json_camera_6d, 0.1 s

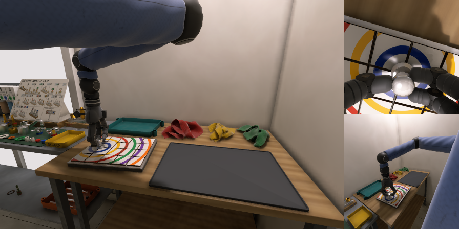R -338 130 745, 1 96 29, -8 -29 95, 19, tips 0 -22 158, 15 20 160, -15 19 159. Base. Camera 390, -1 -96 -29
{"arm": {"position": [-0.338, 0.130, 0.745], "rotation": [-0.997, 0.032, -0.072, -0.078, -0.292, 0.953], "gripper": 0.019, "thumb": [0.000, -0.022, 0.158], "index": [0.015, 0.020, 0.160], "middle": [-0.015, 0.019, 0.159]}, "base": [0.000, 0.000, 0.000]}

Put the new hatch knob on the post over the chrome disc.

{"arm": {"position": [-0.339, 0.130, 0.745], "rotation": [-0.978, -0.054, 0.201, 0.208, -0.289, 0.934], "gripper": 0.005, "thumb": [0.000, -0.011, 0.152], "index": [0.015, 0.009, 0.155], "middle": [-0.015, 0.010, 0.154]}, "base": [0.000, 0.000, 0.000]}
